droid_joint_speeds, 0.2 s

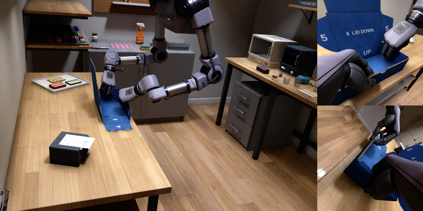R joints -12 3 99 -142 75 80, 346 -92 852, 26 -6 -96, 1 100 -5, 8, tips 14 34 124, 21 58 124, 5 57 124, -12 44 56, -28 40 51. L joints -30 1 105 -132 48 156, 277 46 874, -9 -55 -83, -98 19 -2, 0, tips 15 -40 124, 21 -53 125, 5 -51 124, -12 -43 55, -28 -40 51. Torso joints 660. Base. Camera 652 1407 1485, -36 -84 -40, -93 34 11

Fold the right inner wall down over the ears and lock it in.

[0.03, 0.18, -0.24, 0.64, -0.09, -0.28, 1.00, 0.000, 0.000, 0.000, 0.000, 0.000, 0.000, 0.000, 0.000, 0.000, 0.000, 0.000, 0.000, 0.000, 0.000, 0.000, 0.01, 0.00, 0.00, 0.00, 0.01, 0.01, 1.00, 0.000, 0.000, 0.000, 0.000, 0.000, 0.000, 0.000, 0.000, 0.000, 0.000, 0.000, 0.000, 0.000, 0.000, 0.000, 0.000, 0.000, 0.000, 0.00]
